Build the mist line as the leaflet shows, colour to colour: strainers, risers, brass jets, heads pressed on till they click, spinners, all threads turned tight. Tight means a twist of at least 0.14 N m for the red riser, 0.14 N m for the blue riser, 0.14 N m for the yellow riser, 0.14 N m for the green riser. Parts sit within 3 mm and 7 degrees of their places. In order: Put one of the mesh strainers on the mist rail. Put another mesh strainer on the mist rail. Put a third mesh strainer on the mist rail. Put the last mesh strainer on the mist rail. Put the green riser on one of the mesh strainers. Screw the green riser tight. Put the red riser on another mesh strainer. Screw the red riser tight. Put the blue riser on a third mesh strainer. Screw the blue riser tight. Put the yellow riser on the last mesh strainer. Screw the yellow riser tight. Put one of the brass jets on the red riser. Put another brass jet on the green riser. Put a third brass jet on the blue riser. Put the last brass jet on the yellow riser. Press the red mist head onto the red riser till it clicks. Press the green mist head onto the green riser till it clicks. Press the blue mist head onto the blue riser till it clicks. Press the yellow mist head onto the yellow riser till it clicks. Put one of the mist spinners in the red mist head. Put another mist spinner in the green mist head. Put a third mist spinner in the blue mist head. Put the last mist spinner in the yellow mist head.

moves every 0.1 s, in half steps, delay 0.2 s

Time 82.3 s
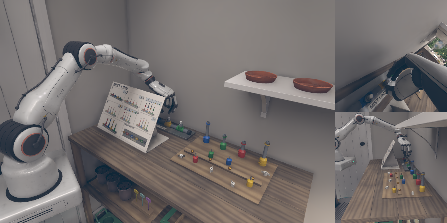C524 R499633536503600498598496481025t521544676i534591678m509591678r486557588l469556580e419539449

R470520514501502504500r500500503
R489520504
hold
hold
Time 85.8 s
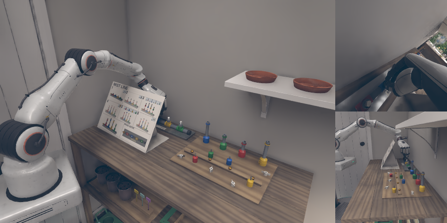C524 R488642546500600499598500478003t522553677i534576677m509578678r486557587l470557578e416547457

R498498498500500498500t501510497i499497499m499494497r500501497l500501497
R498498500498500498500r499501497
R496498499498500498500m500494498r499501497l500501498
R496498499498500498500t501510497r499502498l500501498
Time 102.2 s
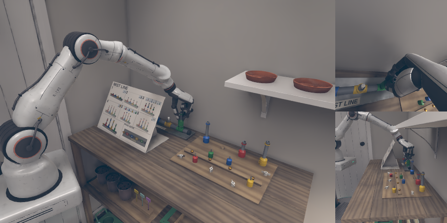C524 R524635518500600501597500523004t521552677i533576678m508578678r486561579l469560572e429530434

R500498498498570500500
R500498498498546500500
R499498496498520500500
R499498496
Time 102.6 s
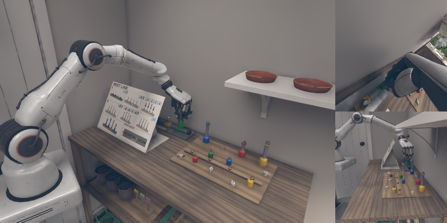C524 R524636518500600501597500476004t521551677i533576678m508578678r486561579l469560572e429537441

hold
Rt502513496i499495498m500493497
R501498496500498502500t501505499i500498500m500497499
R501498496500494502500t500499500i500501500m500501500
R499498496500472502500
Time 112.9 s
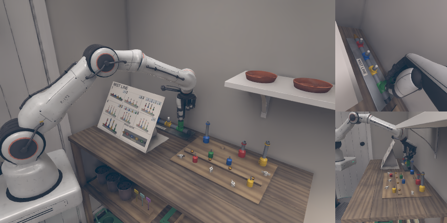C524 R524636518500600499511501599010t521548677i534578678m509580678r486557594l470555585e444539428

R499498496500506500500t501510497i499494498m499497497r500500497l500501497
R499498496500506500500t501515496i498492498m499494497r500500496l501500496
R498498498500508500500t501509498i499495499m499495498r500500496l501501496
R498498498500526500500t501508498m500495498r500500496l501501496
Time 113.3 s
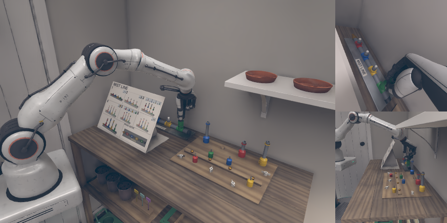C524 R524636518499600499516501599006t521551676i534577678m509579678r486557592l470556583e443538427

R498498498500544500500r500500496
R498500498500550498500t502509497i499495498r499501496l500501497
R498500498500548498500t502511497m500494497r499501496l500501497
R498498500500544498500t503512497i498494498m499493497r500501496l500501497
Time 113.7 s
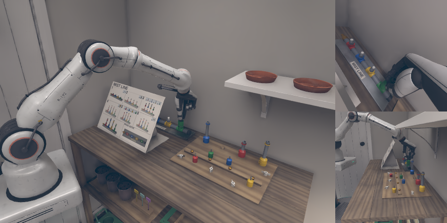C524 R524636518499600500538501593006t520551676i534576678m509579678r486557587l470557578e438533427

R498498500498540498500t503513496r500501496l500501497
R498500498498536498500t503514496i498493498m499492497l500501497
R498500498498532500500r499502498
R498500498498532500500
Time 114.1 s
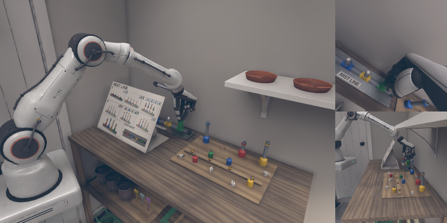C524 R523636518499600500566500575005t520551676i533576678m508579678r486558582l469558574e433529427

R498500498498532500500
R498500498498534500500r500502499
R498500498498538500500
R498500498498542500500
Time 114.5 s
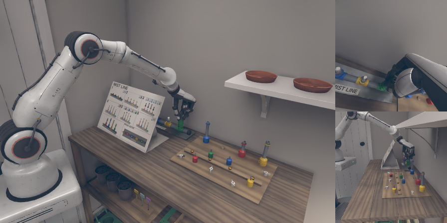C524 R523636518499600500580500560004t520551676i533576678m508578678r486560580l469559573e431529429

R498500500498550500500
R498500500498566500500
R498500500498576500500
R498500500498576500500i498492497
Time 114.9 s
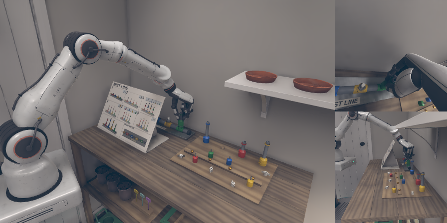C524 R524636518499600501597501525004t520551676i533576678m508578678r486561580l469559572e429531434

R498500500498564500500
R498500500498538500500
R498500498498512502500
hold
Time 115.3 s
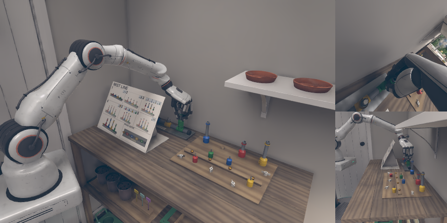C524 R524636518501600501597500475004t520551676i533575678m508578678r486561580l469559572e430539443

Rt504512496i499494497m500494497
Rt503507498i499496498m500497498
R498500498500498500500t501502500i499499500m500499500
R498498498500492500500t500499500i499500500m500500501
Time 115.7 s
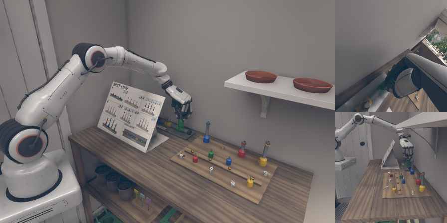C524 R524636518500600500596500473004t520551676i534575678m508578678r486561580l469559572e430540443

R498498498500468500500t500499500i500501500m500501500
R498500498500442500500t500498500i500502500m500502500
R497498495502428500500t500498500i500502500m500503500
R499498496502428500500t500495500i500507500m500507500r500499502l500499502
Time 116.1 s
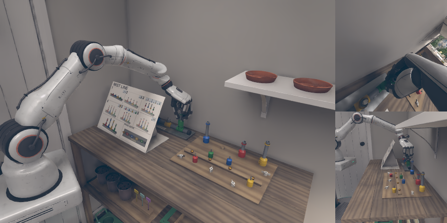C524 R524636518500600499600500496009t520549676i534578678m508580678r486561580l469559572e429535439

R499496496502436500500t501495500i500513500m500509500r500500505l501497504
R499496496502444500500t501498500i500510500m500506500r500497508l501497507
R501494496504452501500t501500500i500504500m501502500r500499504l501499505
R500494498504458501500i500499500r500496506l500500503
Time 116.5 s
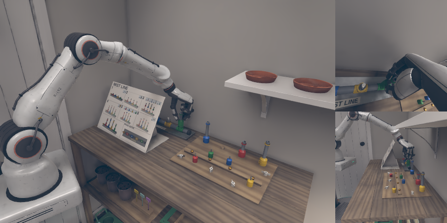C524 R523636518500600498592501539023t520544676i534588678m508588678r486560584l469557576e429530433

R503496497504462501500r500497505l500500502
R501496496502466500500t501500500r500498504l500500502
R501496496502468500500r500501502l501500502
R500496498502466500500r500501502l501500502
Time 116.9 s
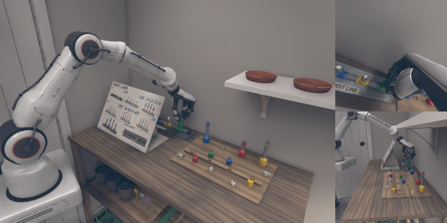C524 R523636518500600499573501568023t521544676i534588678m509589678r486556592l469556581e432529428

R500498498502464502500l501500502
R500498498502462502500l500500502
R500496498504458501500
R500496498504452501500
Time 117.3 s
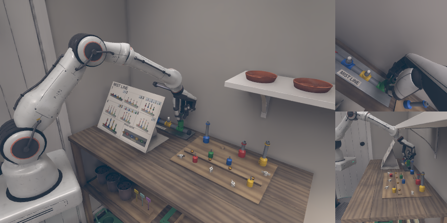C524 R524636518500600498556501583023t521544676i534588678m509589678r486557594l470556583e435530427

R500496498502448502500
R500498498502444502500
R500498498502456502500
R498498498502478502500
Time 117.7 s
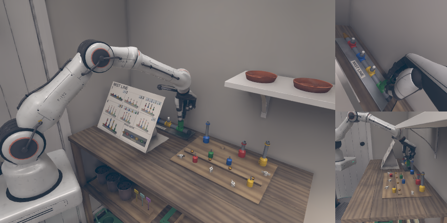C524 R524636518501600499516501599023t521544676i534588678m509589678r486557594l469556584e443537427

R498496498
hold
hold
R498500498500502500500t500504500i500495500m500494500
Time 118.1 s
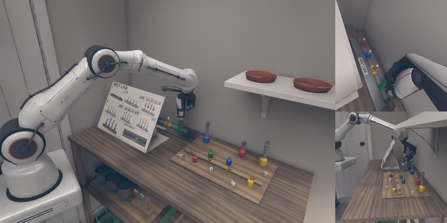C524 R524636518500600500506500600023t521544676i534588678m509589678r486557594l469556584e445540428

R498498498500504500500
R498498498500504500500t500504500i500494500m500494500
R500496498500504500500t500504500i500494500m500494500
R500498500500504500500t500504500i500494500m500494500
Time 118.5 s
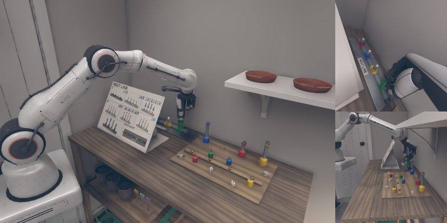C524 R524636517500600499509501600013t522548676i534583678m509583678r486557594l469556584e445539428

R498498500500506500500t500504500i500494499m500494499
R498498498500506500500t500501500i500498500m500498499
R498498498500504500500t501507498i499497499m499496498r500500499l501500499
R498498498500504500500t501513496i499495498m499493497r500500496l501501496
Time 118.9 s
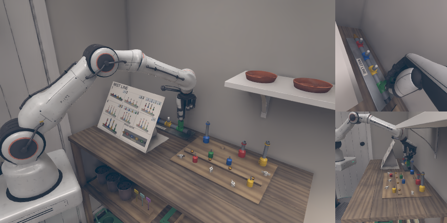C524 R524636518500600499512501599008t521549677i534578678m510579679r486557594l469556584e444539428

R498498498502504500500t502516495i498493497m499492496
R498498498502504500500r500500496l501501496
R498498498500508500500t502516495i498493498m499491496r500500496l501501497
R498498498498526500500t501511497i499495499m500493497r500500496l500501497
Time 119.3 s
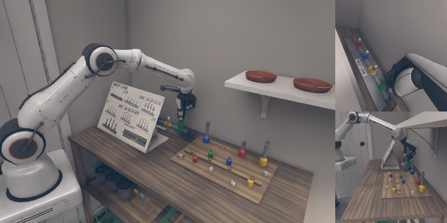C524 R524636518499600500515500599005t521551677i534577678m509579678r486557590l470557580e444538427

R498498498500546500500r500501496l500501497
R498500498500550498500t502512496i499495498r500501496l500501497
R498500498498548498500t502514496i499494498m499492497r499501496l500501497
R498500498498544500500t502516495m499491496r499501497l500501497
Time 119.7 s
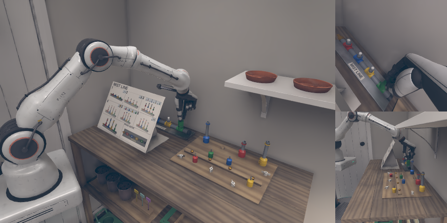C524 R524636518499600500542500591006t521551677i534577678m509579679r486558584l470558576e438533427

R498500498500540500500t502516495i498493497r499501497
R498500498498536498500r500502498
R498500498498532498500l500500499
R498500498498532500500
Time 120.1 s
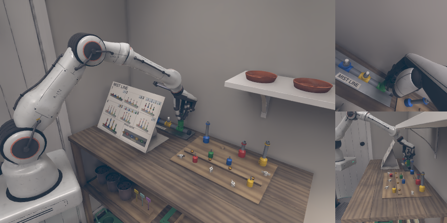C524 R524636518500600501568500573005t521551677i534577678m509578678r486559580l469559573e433529427

R498500498498532500500r499502499
R498500498498534500500
R498500500500536502500
R498500500500542502500
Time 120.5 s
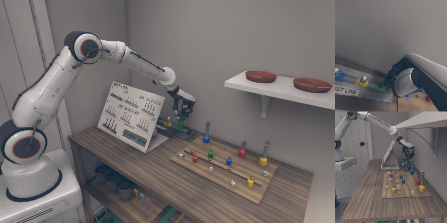C524 R524636518500600500582500557005t521551677i534577678m509578678r486561579l469559572e431529429

R498500500498552500500
R498500500498566500500
R498500500498578500500
R500500500498576500500
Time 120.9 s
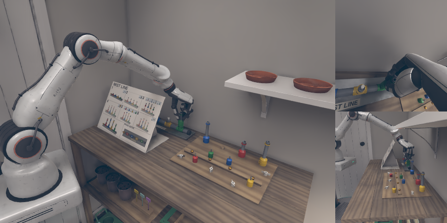C524 R524636518500600501598500518005t521551677i534576678m509578678r485561579l469559572e429531434

R500500500498564502500
R498500500500538502500
hold
hold
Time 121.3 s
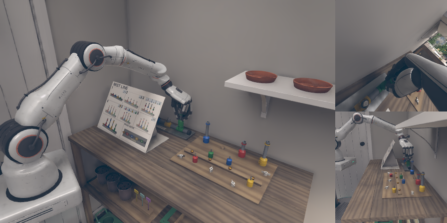C524 R524636518501600500597499475005t520551677i533576678m508578678r485561579l469559572e429538442

R498500498500498502500t503512496i499496498m500493497
R500500498500492502500t501504499i500499499m500498499
R498498498500466500500t500499500i500501500m500501500
R498498498502440500500t500499500i500501500m500502500
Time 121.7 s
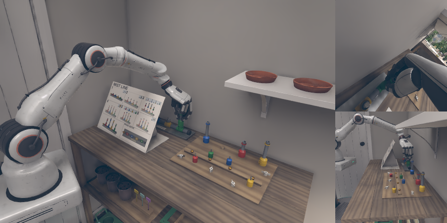C524 R524636518500600500597500475006t521550677i534577677m509578678r485561579l469559572e430539443

R498498498502430500500t499498500i500502500m500503500
R499498496502430500500t499498500i500502500m500503500
R499496496502436500500t500495500i500507500m500508500r500499502l500499502
R499496496504446501500i500508500m500509500
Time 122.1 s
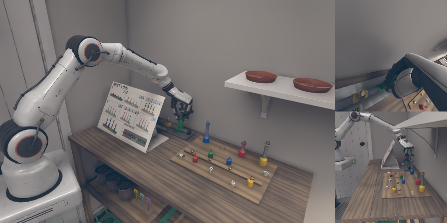C524 R523636518500600499599500517010t520548677i534579678m508581678r485561579l469559572e429533437

R501496496504452501500t501498500m500505500r500497508l501497507
R501496496502458500500r500498506l502496506
R501496496502464500500i500501500l501498507
R501496496502466502500r501498505l501500505
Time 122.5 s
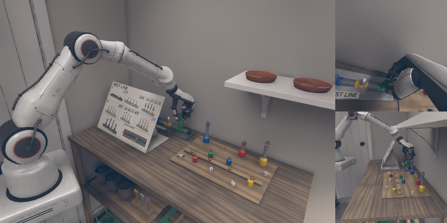C524 R523636518500600499584500555022t521544677i534587678m508589678r485558585l469557577e430529430

R501496496503466503500
R500496498504466501500r500500503l501500502
R498498498502466500500r500501502
R500498498502462502500r500501502l500500501
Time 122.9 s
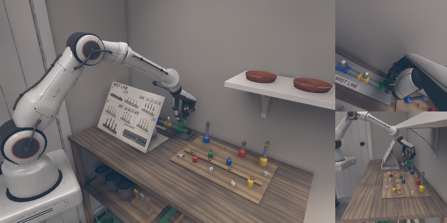C524 R524636517500600499566501575022t521545677i534588678m508588678r486556591l470556583e433529428

R500498498502458502500
R500496498502452502500
R498496498502448502500
R500498498502444502500
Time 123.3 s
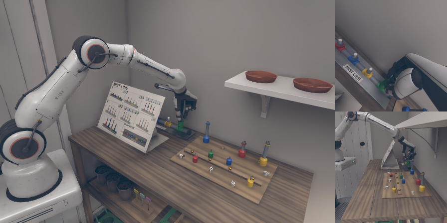C524 R524636517500600499536501593022t521545677i534588678m508588678r486557593l469556585e439534427

R500498498503456503500
R498498498503478503500
hold
hold
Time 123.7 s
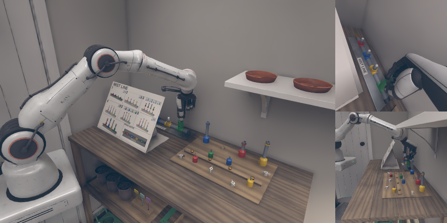C524 R524636517500600500507500600022t521545677i534588678m508588678r486557593l469556585e445539428

hold
R498498498500502500500t500505500i500496500m500495500
R498498498500504500500
R498498500500504500500t500505500i500496500m500495500
R500498500500504500500t500505500i500496500m500495500
